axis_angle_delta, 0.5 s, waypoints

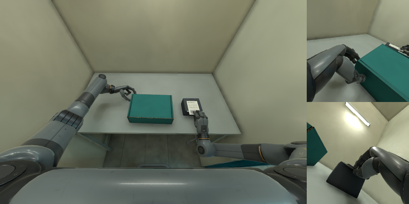R 457 -277 79, 93 -1 -37, 37 0 93, 0, tips 17 37 124, 24 54 125, 6 54 125, -13 40 66. L 609 164 70, -42 -67 -61, -83 55 -4, 50, tips 17 -13 124, 27 -79 124, 6 -80 124, -13 -40 67. Base. Head 0 54. Camera 122 0 679, 58 0 -81, 0 -100 0

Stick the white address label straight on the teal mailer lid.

right position: 0.0 0.0 -0.1; rotation: 0.23 0.97 0.04 0.1; thumb: 0.2 1.8 -0.7; index: -0.1 -0.8 -0.4; middle: 0.0 -0.9 -0.5; ring: 0.0 0.0 -0.5
left position: 0.0 0.0 0.0; gripper: 4.9; thumb: 0.0 -0.1 0.0; index: 0.0 0.0 0.0; middle: 0.0 0.0 0.0; ring: 0.0 0.0 -0.1
base: 0.0 0.0 0.0
